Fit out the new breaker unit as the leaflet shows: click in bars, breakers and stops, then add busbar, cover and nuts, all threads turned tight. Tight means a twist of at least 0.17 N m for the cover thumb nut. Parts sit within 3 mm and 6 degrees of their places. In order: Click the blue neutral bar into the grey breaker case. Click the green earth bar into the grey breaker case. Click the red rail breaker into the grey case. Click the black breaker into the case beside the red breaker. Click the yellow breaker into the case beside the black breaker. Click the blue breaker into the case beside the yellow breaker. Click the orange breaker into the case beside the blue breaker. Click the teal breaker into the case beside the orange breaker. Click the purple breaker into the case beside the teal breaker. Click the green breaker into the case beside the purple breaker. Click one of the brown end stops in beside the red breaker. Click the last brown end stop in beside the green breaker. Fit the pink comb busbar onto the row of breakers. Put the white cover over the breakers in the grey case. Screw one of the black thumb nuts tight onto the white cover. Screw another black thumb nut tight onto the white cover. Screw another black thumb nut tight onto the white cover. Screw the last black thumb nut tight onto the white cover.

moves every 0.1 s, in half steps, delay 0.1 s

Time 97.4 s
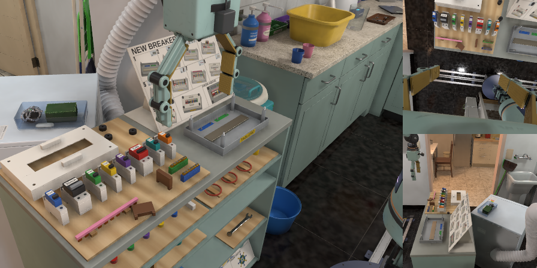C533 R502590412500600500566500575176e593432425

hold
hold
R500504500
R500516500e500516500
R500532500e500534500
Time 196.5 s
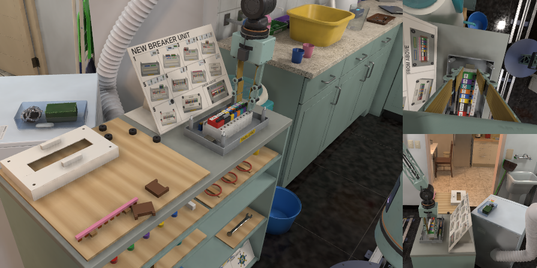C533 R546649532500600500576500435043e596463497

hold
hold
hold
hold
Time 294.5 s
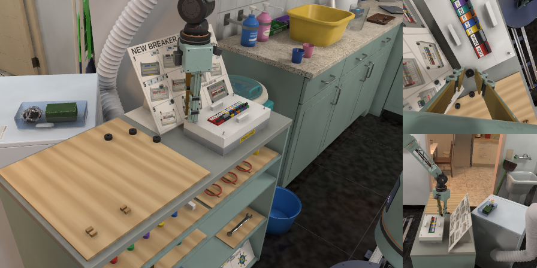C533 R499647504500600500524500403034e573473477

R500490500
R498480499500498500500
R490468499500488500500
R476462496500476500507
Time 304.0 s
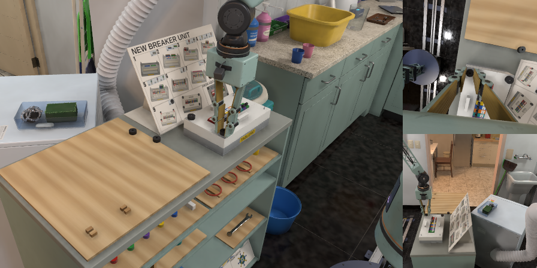C533 R525645482500600500426500567023e584460465

R500504500500580500500
R500504500500580500500
R500504500500580500500
R500504500500580500500
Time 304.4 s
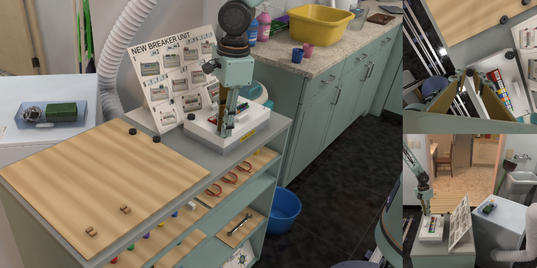C533 R525645482500600500485500599023e585460465

R500504500500580500500
R500504500500580500500
R500504500500580500500
R500504500500580500500
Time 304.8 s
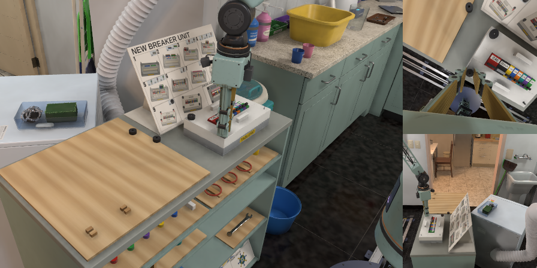C533 R525645482500600500545500589023e584460465

R500504500500580500500
R500504500500580500500
R500504500500580500500
R500504500500582500500
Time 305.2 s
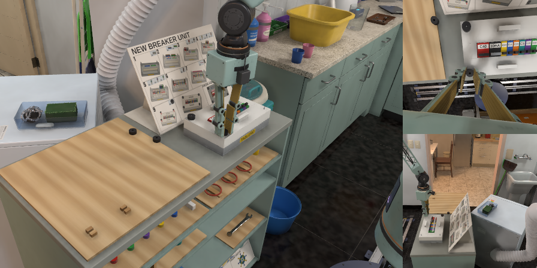C533 R525646482500600500584500554023e584460465

R500504500500580500500
R500504500500580500500
R500504500500580500500
R500504500500580500500
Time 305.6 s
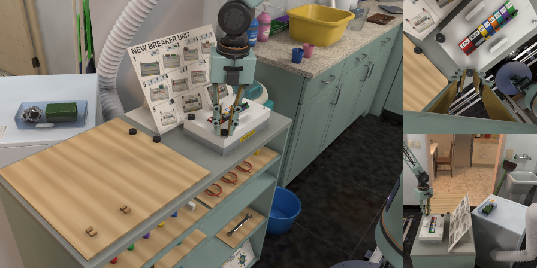C533 R525646482500600500599500488023e584460465

R500504500500580500500
R500504500499580502500
R500504500499580502500
R500504500500580500500
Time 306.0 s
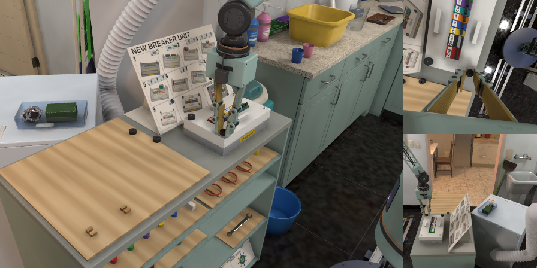C533 R525646482500600500574500433023e585460465

R500504500500580500500
R500504500500578500500
R500504500500570500500
R500504500500558500500
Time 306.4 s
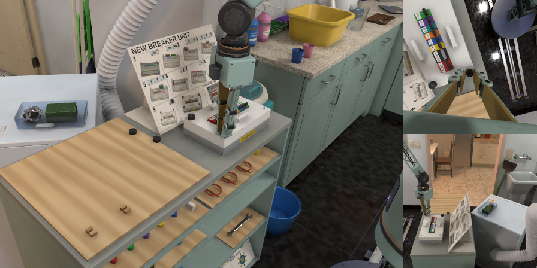C533 R525646482500600500524500403023e584461465

R500502500499540502500
R500502500500524500510
R500502500500512500509
hold
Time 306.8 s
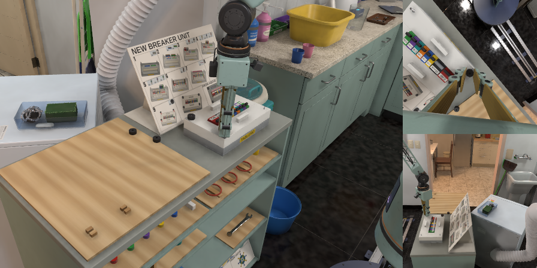C533 R525646482500600500497500400028e584461465

hold
hold
hold
R500500500500466500500
R500502500500432500500
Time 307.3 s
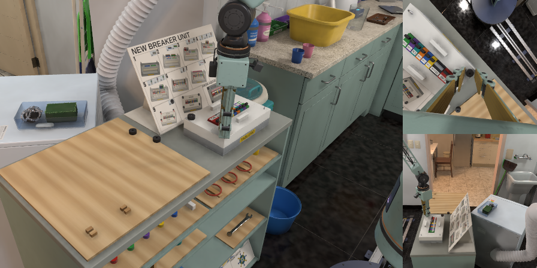C533 R525646482500600500497500400033e584461465

R500502500500420500500
R500500500500420500500
R500498500500420500500
R500500500500420500500
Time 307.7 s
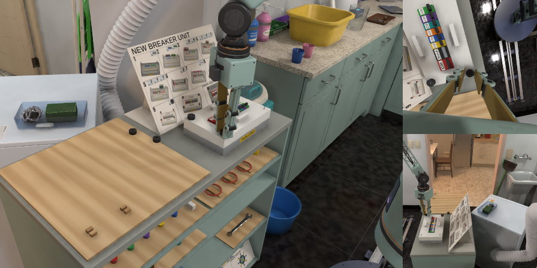C533 R525646482500600500557500418033e584461465

R500500500500420500500
R500500500500422500500
R500500500500422500500
R500500500500422500500
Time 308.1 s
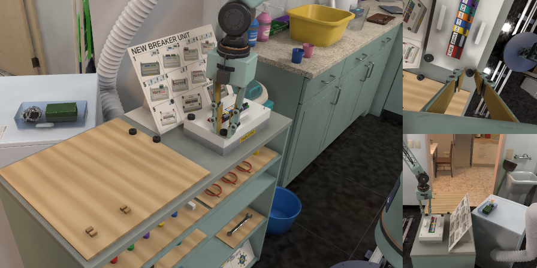C533 R525646482500600500594500466033e584461465

R500500500500422500500
R500500500500420500500
R500502500500420500500
R500500500502422501500
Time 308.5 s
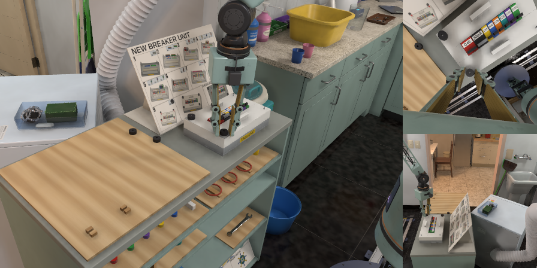C533 R525646482500600500596500526033e584461465

R500500500502422501500
R500500500500420500500
R500500500500420500500
R500500500500422500500
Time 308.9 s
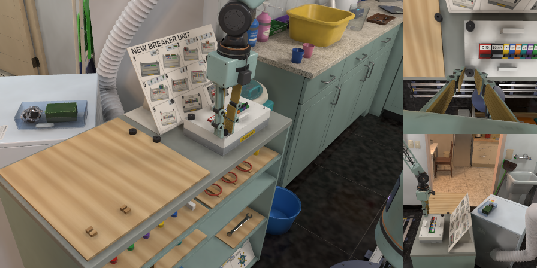C533 R525646482500600500563500577033e584461465

R500500500500422500500
R499500502501422498500
R500500500500422500500
R500500500500420500500
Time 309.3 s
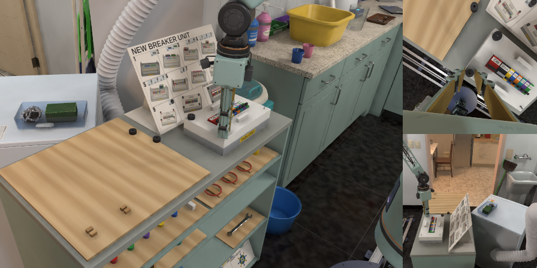C533 R525646482500600500508500600033e584461465

R502500501500420500500
R500500500500422500500
R500500500500422500500
R500500500500422500500
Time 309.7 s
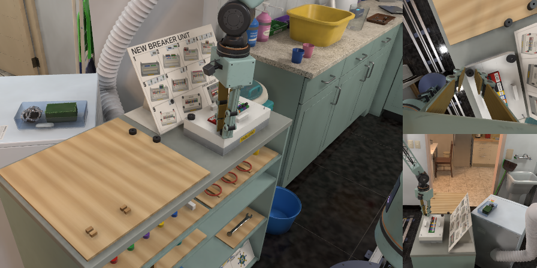C533 R525646482500600500449500586033e584461465

R500500500500420500500
R500500500500420500500
R500500500500422500500
R500500500500422500500
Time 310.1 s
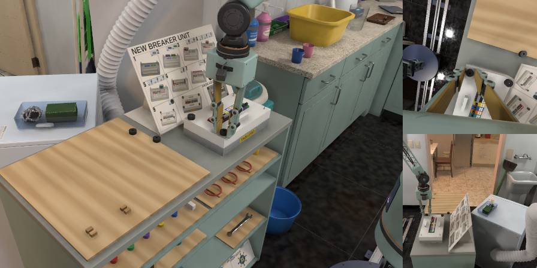C533 R525646482500600500409500541033e584461465

R500500500500422500500
R500500500500420500500
R500500500499422502500
R500500500499422502500
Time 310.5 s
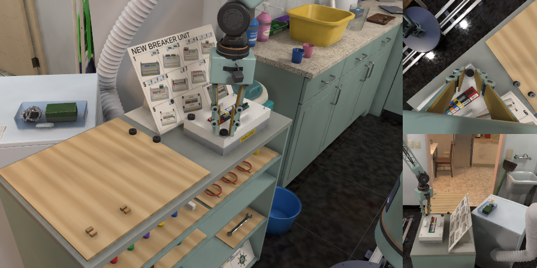C533 R525646482500600500402500481033e584461465

R500500500500420500500
R500500500500424500500
R500500500500432500500
R500500500500444500500
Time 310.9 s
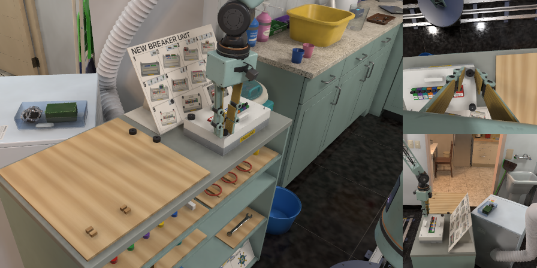C533 R525646482500600500429500430033e584461465

R500500500500460500500
R500500500500478500480
R500500500500492500500
hold
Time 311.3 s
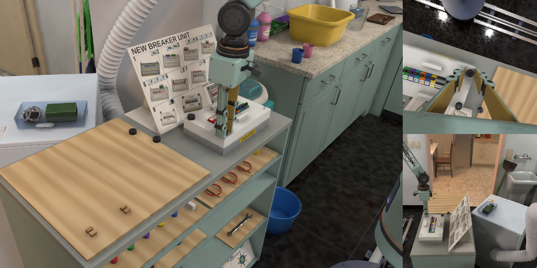C533 R525646482500600500450500413029e584461465

R500500500500500500500
hold
hold
hold
hold
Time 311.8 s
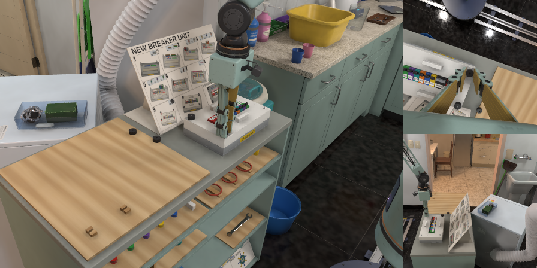C533 R525646482500600500450500413023e584461465

R500500500500534500500
R500500500500568500500
R500500500500580500500
R500500500500580500500
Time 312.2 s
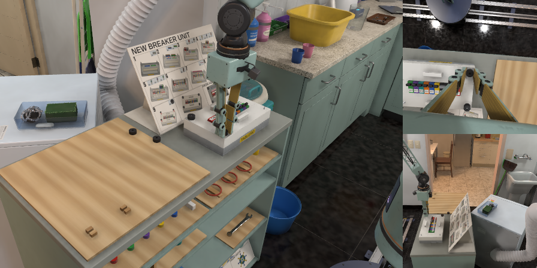C533 R525646482500600500420500440023e584461465

R500500500500578500500
R500500500500578500500
R500500500500580500500
R500500500500580500500
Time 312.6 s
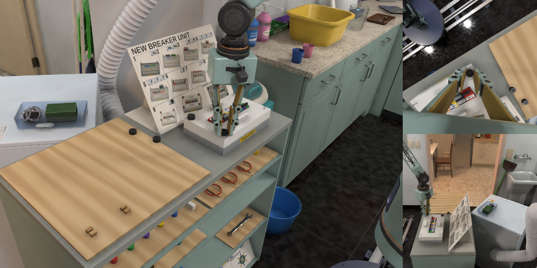C533 R525646482500600500400500498023e584461465

R500500500500578500500
R500500500500578500500
R500500500500580500500
R500500500500580500500
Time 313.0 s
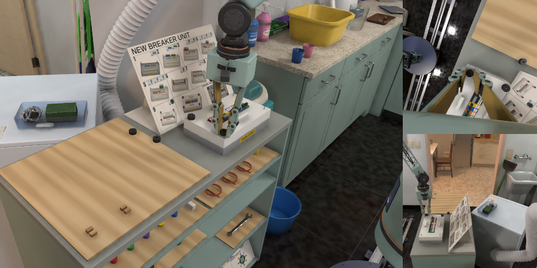C533 R525646482500600500417500556023e584461465

R500500500500578500500
R502500501500578500500
R502500501500580500500
R500500500500580500500
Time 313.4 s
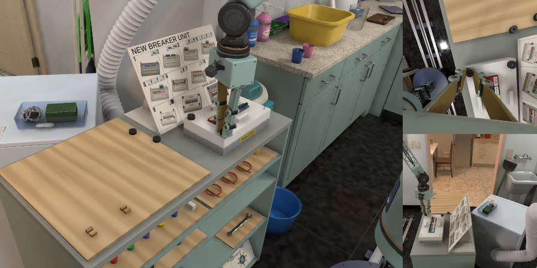C533 R525646482500600500464500593023e584461465

R500500500500578500500
R500500500500578500500
R500500500500580500500
R502500501500580500500
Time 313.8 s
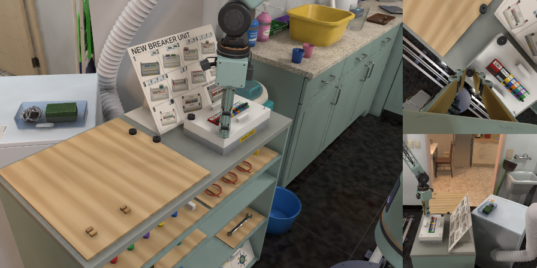C533 R525646482500600500524500597023e584461465

R500500500500578500500
R500500500500578500500
R500500500500580500500
R500500500500580500500
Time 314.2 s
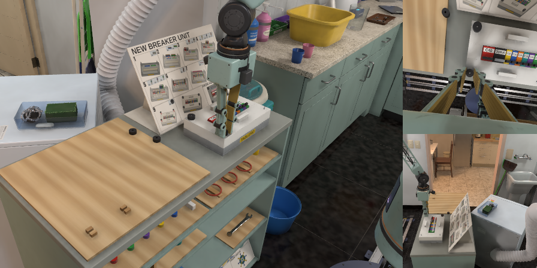C533 R525646482500600500576500565023e584461465

R500500500498578499500
R500500500500578500500
R500500500500580500500
R500500500500580500500
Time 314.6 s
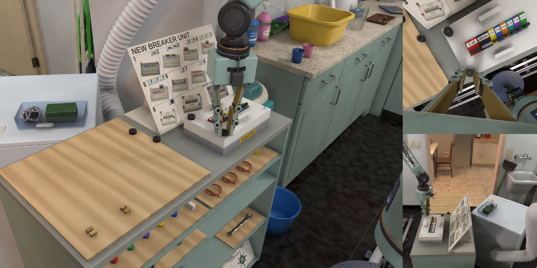C533 R525646482500600500598500518023e584461465

R500500500498578499500
R500500500500578500500
R500500500500580500500
R500500500500580500500
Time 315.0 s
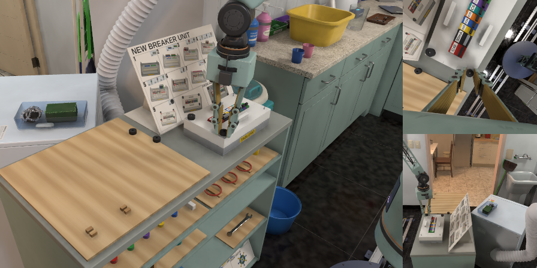C533 R525646482500600500587500451023e584461465

R500500500499578502500
R500500500500578500500
R500500500500580500500
R500500500500576500500
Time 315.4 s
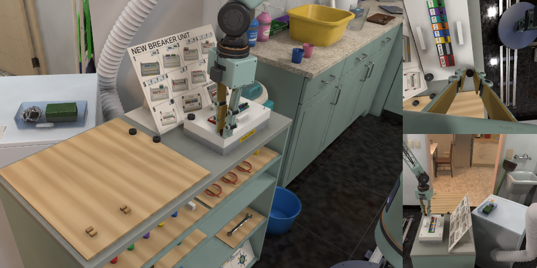C533 R525646482500600500543500410023e584461465

R500500500500568500500
R500500500500556500500
R500500500500540500500
R500500500500524500510
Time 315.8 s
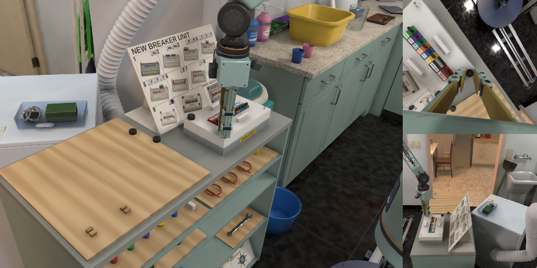C533 R525646482500600500501500400023e584461465

R500500500500510500509
hold
hold
hold
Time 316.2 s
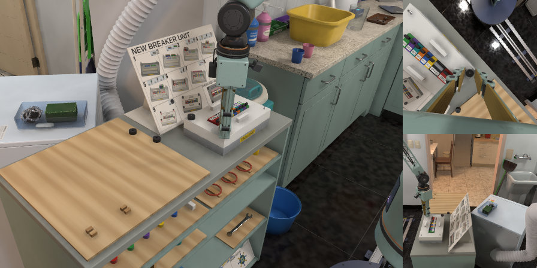C533 R525646482500600500497500400033e584461465

hold
R500500500500466500500
R500500500500432500500
R500500500500420500500
R500500500500420500500
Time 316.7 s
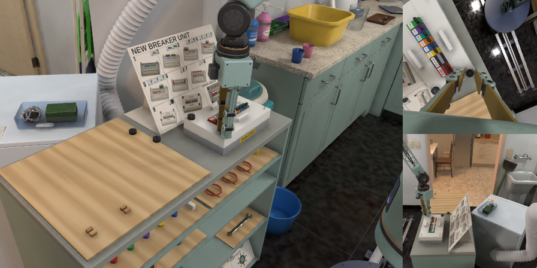C533 R525646482500600500537500407033e584461465

R500500500500420500500
R500500500500420500500
R500500500500422500500
R500500500500422500500
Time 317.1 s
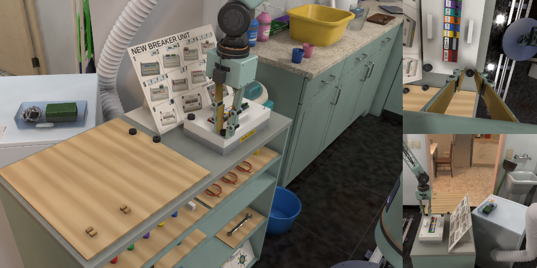C533 R525646482500600500580500439033e584461465

R500500500500422500500
R500500500500420500500
R500500500500420500500
R500500500500422500500
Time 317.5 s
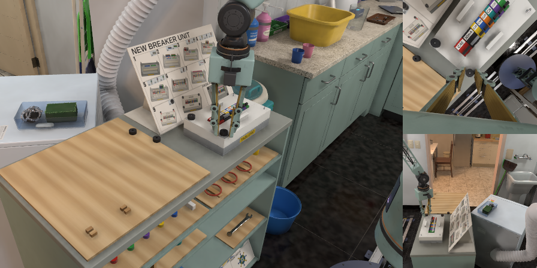C533 R525646482500600500600500504033e584461465

R500500500500422500500
R500500500500420500500
R500500500500420500500
R500500500500422500500
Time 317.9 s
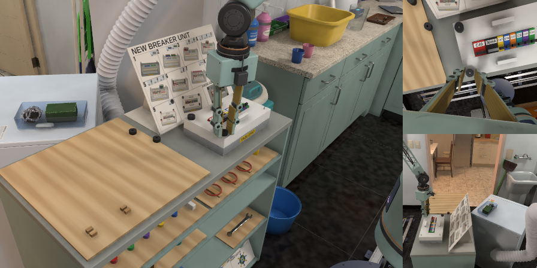C533 R525646482500600500579500561033e584461465

R500500500500422500500
R500500500500422500500
R500500500500422500500
R500500500500420500500
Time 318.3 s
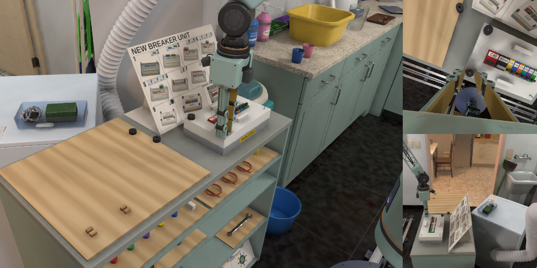C533 R525646482500600500531500595033e584461465

R500500500500420500500
R500500500500422500500
R500500500500422500500
R500500500500422500500
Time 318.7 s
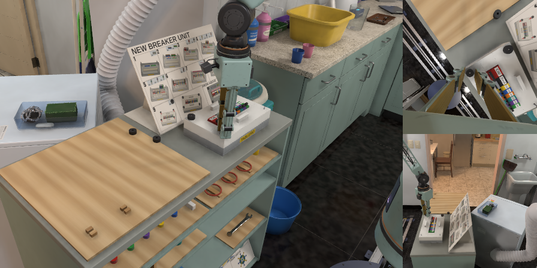C533 R525646482500600500470500595033e584461465

R500500500500420500500
R500500500500420500500
R500500500502422501500
R500500500502422501500
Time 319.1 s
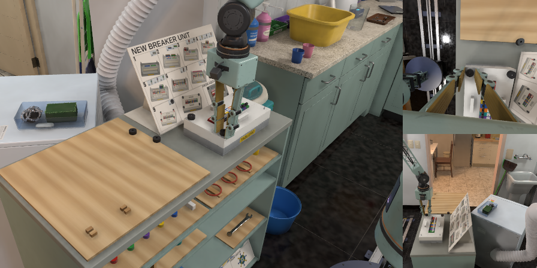C533 R525646482500600500421500561033e584461465

R500500500500422500500
R500500500500422500500
R500500500500420500500
R500500500500420500500
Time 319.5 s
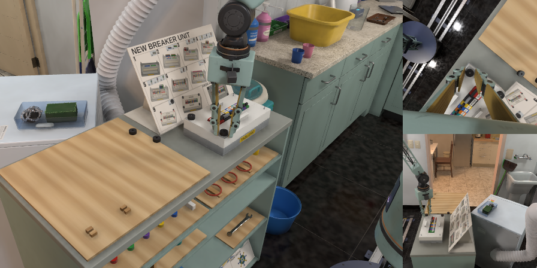C533 R525646482500600500401500512033e584461465

R499502502500422500500
R500500500500422500500
R500500500500422500500
R500500500500424500500
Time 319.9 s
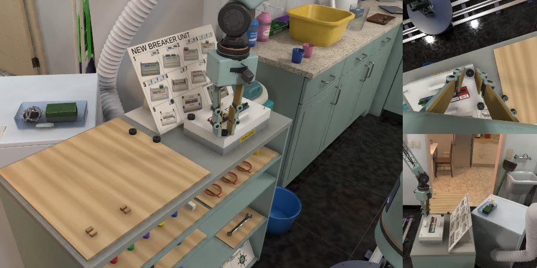C533 R525646482500600500412500452033e584461465

R500500500500432500500
R500500500500444500500
R500500500500460500500
R500500500500476500480
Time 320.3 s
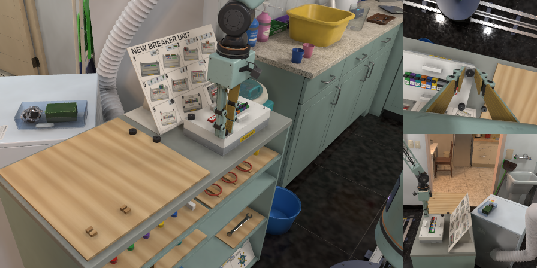C533 R525646482500600500447500415033e584461465

hold
hold
hold
hold
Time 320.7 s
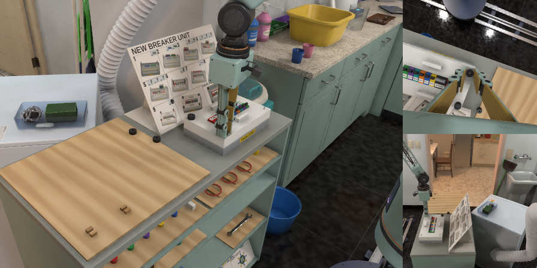C533 R525646482500600500450500413023e584461465

hold
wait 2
R500500500500534500500
R500500500500568500500
R500500500500578500500
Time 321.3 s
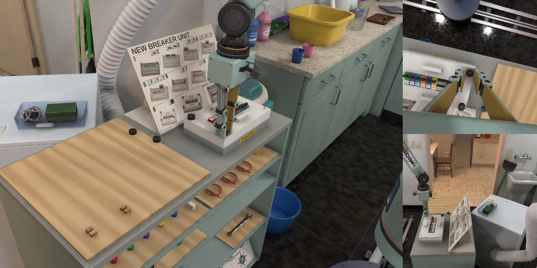C533 R525646482500600500430500429023e584461465

R500500500500578500500
R500500500500580500500
R500500500500580500500
R500500500500578500500
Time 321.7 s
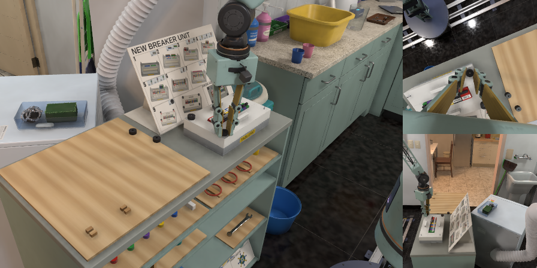C533 R525646482500600500402500482023e584461465

R500500500500578500500
R500500500500580500500
R500500500500580500500
R500500500500578500500
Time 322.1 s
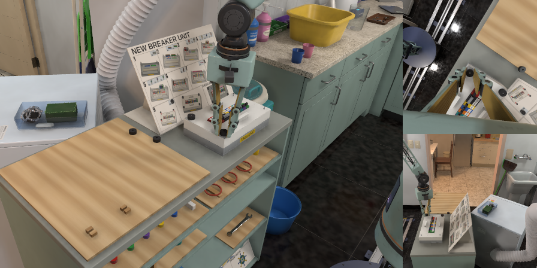C533 R525646482500600500409500542023e584461465

R500500500500578500500
R500500500500580500500
R500500500500580500500
R500500500500578500500
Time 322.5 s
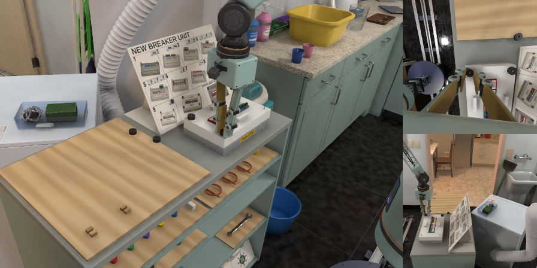C533 R525646482500600500450500587023e584461465

R500500500500578500500
R500500500500580500500
R500500500500580500500
R500500500500580500500
